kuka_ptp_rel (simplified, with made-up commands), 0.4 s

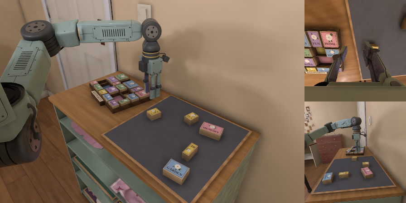R joints -44 110 87 97 70 91 -30, 731 -64 89, -1 1 -100, -42 -91 0, 45. Torso joints 577. Base. Camera 107 -429 494, 73 42 -53, 50 -87 0

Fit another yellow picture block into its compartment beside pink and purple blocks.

PTP_REL {A1 12.43, A2 0.68, A3 2.07, A4 -4.09, A5 -0.54, A6 -0.83, A7 -8.40}
